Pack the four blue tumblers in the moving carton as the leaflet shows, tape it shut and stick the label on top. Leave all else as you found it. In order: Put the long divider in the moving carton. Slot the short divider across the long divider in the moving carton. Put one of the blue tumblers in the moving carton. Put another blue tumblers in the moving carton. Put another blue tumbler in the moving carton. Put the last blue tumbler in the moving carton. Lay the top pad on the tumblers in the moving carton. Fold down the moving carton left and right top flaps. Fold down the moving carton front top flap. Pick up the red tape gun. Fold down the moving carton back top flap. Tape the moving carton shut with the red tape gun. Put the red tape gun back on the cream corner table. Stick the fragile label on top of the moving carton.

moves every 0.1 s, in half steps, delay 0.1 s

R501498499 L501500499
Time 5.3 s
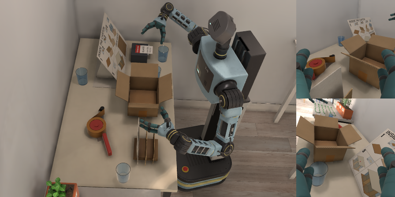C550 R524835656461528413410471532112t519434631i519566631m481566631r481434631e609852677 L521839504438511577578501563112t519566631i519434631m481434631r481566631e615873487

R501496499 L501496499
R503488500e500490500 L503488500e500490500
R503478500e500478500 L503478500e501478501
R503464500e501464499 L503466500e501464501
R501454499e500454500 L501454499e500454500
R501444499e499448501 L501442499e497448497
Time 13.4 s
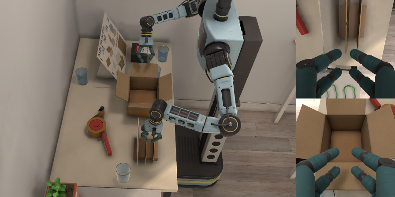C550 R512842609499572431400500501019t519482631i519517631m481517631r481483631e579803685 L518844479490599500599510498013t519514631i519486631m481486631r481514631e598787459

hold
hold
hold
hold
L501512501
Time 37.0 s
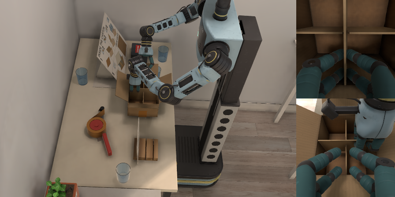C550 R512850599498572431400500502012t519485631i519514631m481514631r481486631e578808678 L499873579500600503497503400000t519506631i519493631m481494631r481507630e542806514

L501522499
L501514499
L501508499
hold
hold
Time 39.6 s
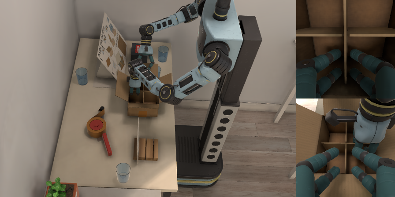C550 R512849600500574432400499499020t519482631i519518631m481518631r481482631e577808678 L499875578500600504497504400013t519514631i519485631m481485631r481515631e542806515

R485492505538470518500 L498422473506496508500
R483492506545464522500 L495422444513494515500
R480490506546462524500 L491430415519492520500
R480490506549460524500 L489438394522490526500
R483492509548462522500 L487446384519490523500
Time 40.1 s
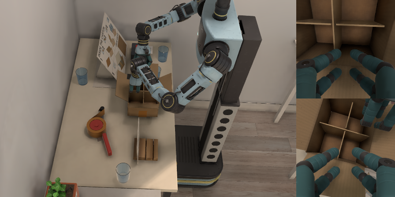C550 R507848602501592461406488469020t519482631i519518631m481518631r481482631e563805675 L497858566488598514501515401013t519514631i519485631m481485631r481515631e546804494

R488492510543464521500 L486452380512490519500
R497492521540464518500 L486458380503492511500
R510490536542462517500 L484464379494494503500
R528488558542460514500 L485470377486498495500
R550486579540458510500 L485476377481500491500
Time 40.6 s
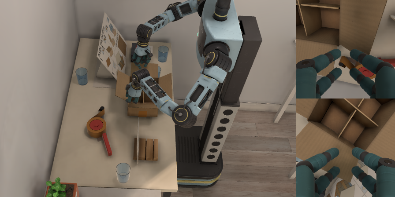C550 R507847609494600493421491439020t519482631i519518631m481518631r481482631e556801674 L492849539479597516505517402013t519514631i519485631m481485631r481515631e555795473

R564492592534456504500 L485482377480500487500
R573502598527452500500 L488488377480500487500
R571520588518446495500 L490496376483502487500
R562538571510440493500 L492508376485504489500
R550556552502436489500 L495520376490504490500
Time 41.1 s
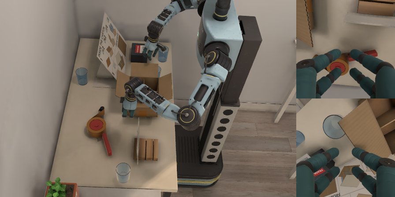C550 R522849628492599509451504413020t519482631i519518631m481518631r481482631e566792689 L489847511489599502504503400013t519514631i519485631m481485631r481515631e558786465

R540566537495434487500 L497530377493506490500
R531568526492436488500 L498538378494506492500
R526566522490442488500 L500544383497508492500
R521556519493452490500 L501548384498508493500
R515540514494464492500 L501550384500508494500
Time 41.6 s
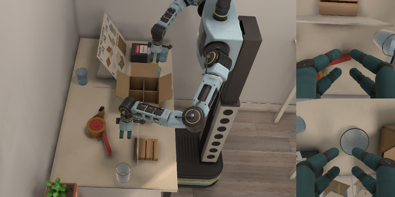C550 R529863635498600502496502400020t519482631i519518631m481518631r481482631e572788694 L488856483496600500499500400013t519514631i519485631m481485631r481515631e562783462

R510522507497478494500 L503548388500508494500
L502544395498506496500
R504502501 L502536415500506497500
L503524440499504499500
L502514466499502499500
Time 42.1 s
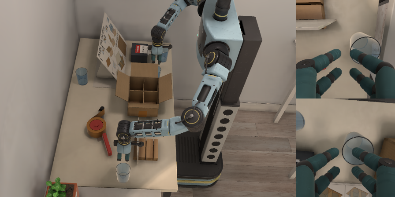C550 R530866635501600500506500400020t519482631i519518631m481518631r481482631e573788694 L488866462500600501494501400013t519514631i519485631m481485631r481515631e561785463

hold
hold
L503498500
hold
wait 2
R501500501
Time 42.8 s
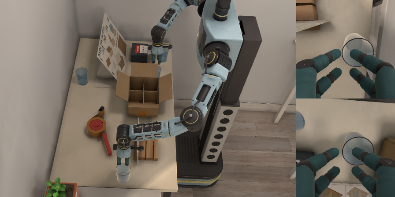C550 R530866635501600500505500400020t519482631i519518631m481518631r481482631e573788694 L488867460500600500494500400013t519514631i519485631m481485631r481515631e560785464

hold
R502502504
hold
R501500501
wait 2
R501510501 Lt500504500i500497500m500497500r500503500
R503524500499500501500
R501542499 Lt500503500m500497500
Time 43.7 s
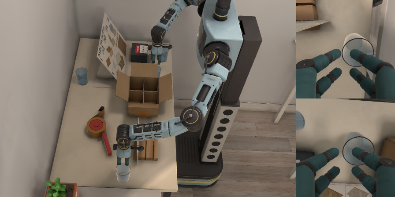C550 R530867636501600500505500400020t519482631i519518631m481518631r481482631e573788694 L488867460500600500494500400014t519515631i519485631m481485631r481515631e560785464

R501550499
R501548501
R501538501
R501524501
hold
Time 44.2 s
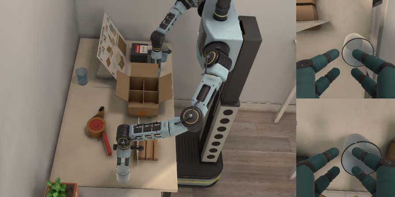C550 R529877635500600500505500400020t519482631i519518631m481518631r481482631e572793691 L488867460500600500494500400020t519518631i519482631m481482631r481518631e560785464

hold
hold
Rt500505500i500495500m500495500r500505500
hold
Rt500505500i500495500m500495500r500505500
Rt500505500i500495500m500495500r500505500
